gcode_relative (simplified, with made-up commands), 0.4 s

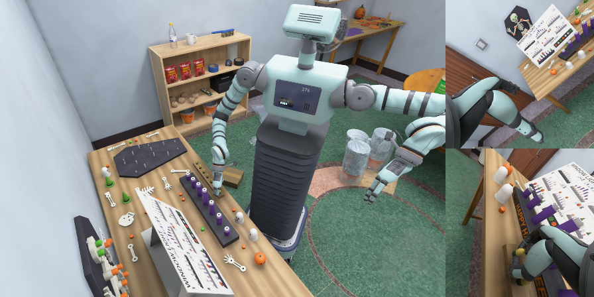R 393 -216 17, 0 0 -100, 96 26 0, 8, tips 14 24 90, 15 51 92, 5 36 62. L 419 350 372, 0 0 -100, -91 42 0, 81, tips 13 10 103, 18 -89 104, 3 -90 105. Base. Camera 1057 179 957, -67 -37 -65, -47 88 -2

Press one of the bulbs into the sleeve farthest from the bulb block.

T1 G91 G1 X0.0 Y0.0 Z0.0 A0.0 B0.0 C0.0 S3.5
T1 M100 (thumb) -0.3 -0.8 0.2
T1 M100 (index) -0.2 -1.2 0.3
